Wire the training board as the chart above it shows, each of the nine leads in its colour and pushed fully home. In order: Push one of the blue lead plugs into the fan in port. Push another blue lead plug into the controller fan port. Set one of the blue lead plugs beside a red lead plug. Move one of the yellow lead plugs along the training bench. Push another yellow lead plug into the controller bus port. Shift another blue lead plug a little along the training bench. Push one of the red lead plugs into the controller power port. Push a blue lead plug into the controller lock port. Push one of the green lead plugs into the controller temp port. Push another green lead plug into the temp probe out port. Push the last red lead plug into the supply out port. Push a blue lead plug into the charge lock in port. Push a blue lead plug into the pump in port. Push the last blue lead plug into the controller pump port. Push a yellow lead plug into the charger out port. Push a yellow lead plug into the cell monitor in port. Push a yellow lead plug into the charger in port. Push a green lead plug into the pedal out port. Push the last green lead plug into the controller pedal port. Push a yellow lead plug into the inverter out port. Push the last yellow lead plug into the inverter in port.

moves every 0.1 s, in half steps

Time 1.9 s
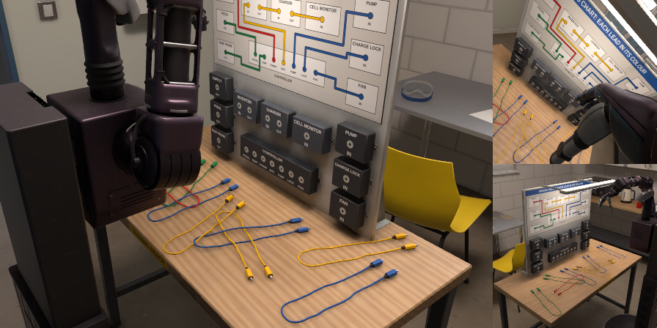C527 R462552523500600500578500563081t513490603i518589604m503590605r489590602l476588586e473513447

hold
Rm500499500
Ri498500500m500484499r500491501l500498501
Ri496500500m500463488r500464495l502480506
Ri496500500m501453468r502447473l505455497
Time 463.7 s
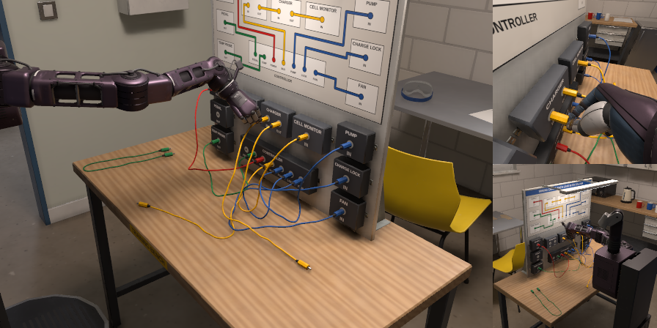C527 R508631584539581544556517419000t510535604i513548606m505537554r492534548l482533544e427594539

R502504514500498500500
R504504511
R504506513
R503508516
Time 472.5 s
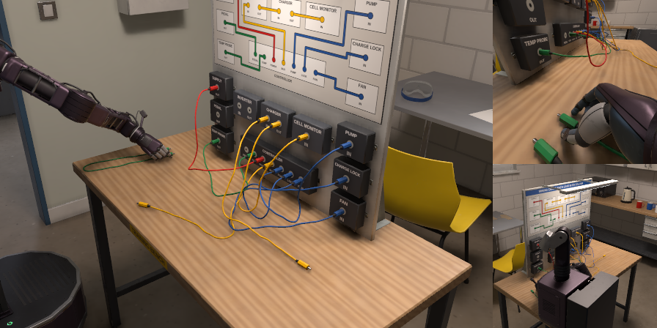C527 R426690647550577541563500422015t513520605i513559605m505536562r491534555l482533550e370623593

hold
Rt500505500i500495500
hold
Rt500505500i500495500
Rt499504500i500495500
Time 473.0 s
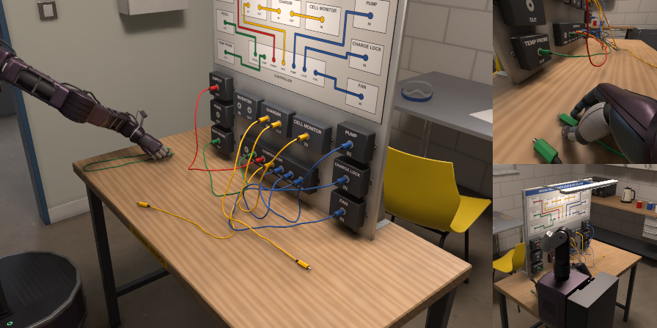C527 R426690647550577541563500422009t513524605i513555605m505536562r491534555l482533550e370623593

Rt499505500i500495500
Rt499505500i500494500
Rt499501499i500498499
Rt501509497i502489496m500500499r500500499l500500499
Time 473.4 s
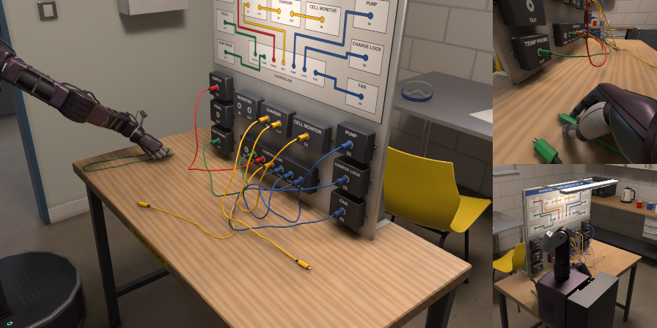C527 R426690647550577541563500422005t513527605i513552606m505536562r491534555l482533550e370623593

Rt501517493i503482492m500500497r500500497l500500498
Rt501514496i502488496l501500498
Rt500510497i501491497m500500497l501500498
Rm500500497r500500498l501500498
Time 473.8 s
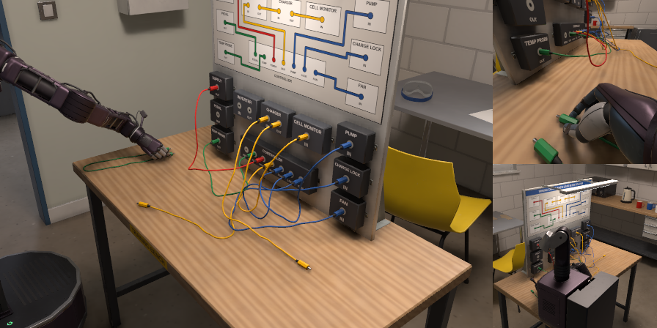C527 R426690647550577541563500423003t513528604i513550605m505536559r491534553l482533548e370624593

R498496501i502490497r500500498
R498494501m500500497r500500498l500500498
R498488501e498500492
R498484501t501509497m500500498r500500498l500500498e495504491
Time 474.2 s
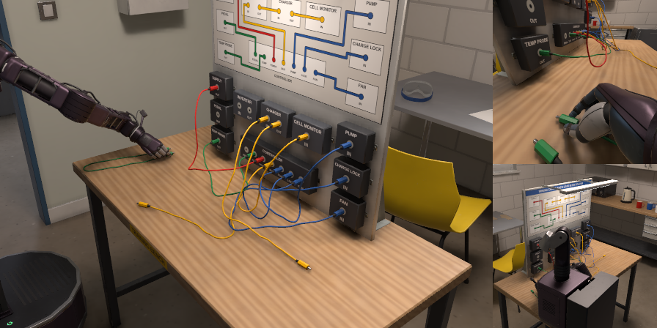C527 R426689647550577541563500422003t513528604i514550605m505537556r492534550l482533546e370623592

R497474499e498498486
R497460499501500502500t502509497m500501498r500501498l500501498
R497436499506500505500
R497414497511500507500
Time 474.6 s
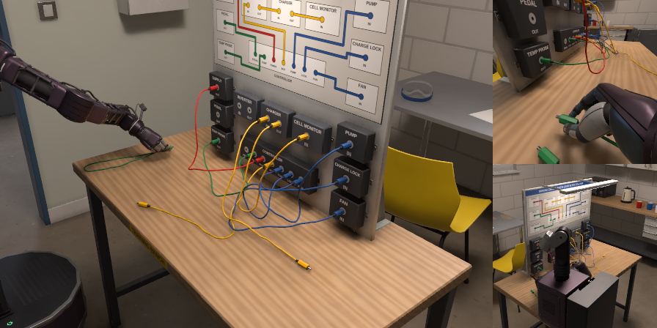C527 R426681647549577542563502422003t513528604i514550605m505537553r492534548l482534543e371621589

R498398494516500512500t501511497i501489496r500501499l500501499
R502390493520500517500t502513496i502486495
R517394488519502515500t502515495i502484494r500501499e508440460
R544408480514504510500t502517493i503482492e508446472
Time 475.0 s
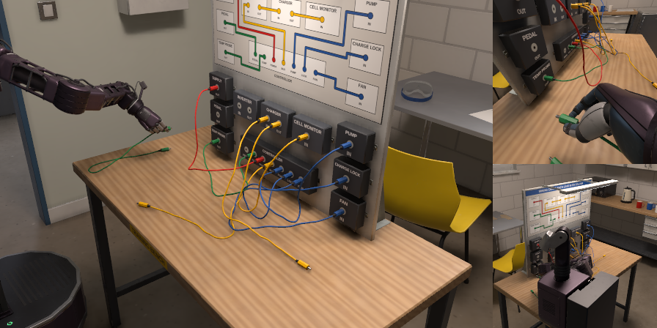C527 R427661645542576550562517423003t513528604i513550605m505538553r492535547l482535543e372610580

R570428470505504503500t503520492i504480491
R586444461497504499500t502512496i503487495m500500499r500501500
R592462459487502492500t501509498i501490497
R595476462476500482500t501511496i502488495
